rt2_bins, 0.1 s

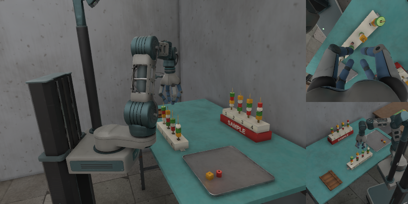R 338 306 231, 0 1 -100, 94 33 0, 34, tips 0 -27 157, 27 0 157, 0 26 157, -27 0 158. Base. Camera 354 -828 574, -10 95 -29, 99 9 -6

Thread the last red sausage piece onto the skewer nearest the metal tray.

0 136 112 128 126 129 119 198 128 128 128 128 128 128 128 128 128 128 128 128 128 128 128
